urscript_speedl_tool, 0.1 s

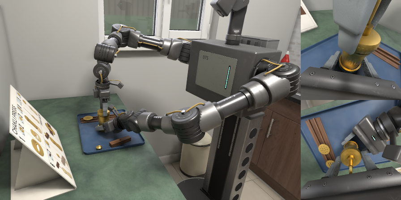R -208 467 967, 0 100 0, 37 0 -93, 61. L -209 553 968, -69 46 56, 63 0 78, 66. Camera 577, 2 38 92, 100 -5 0

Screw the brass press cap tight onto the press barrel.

speedl(in_tool([0.000, 0.000, 0.000, 0.00, 0.00, 0.00]), a=5) # right
rq_move(80) # right
speedl(in_tool([0.000, 0.000, 0.000, 0.00, 0.00, 0.00]), a=5) # left
rq_move(75) # left
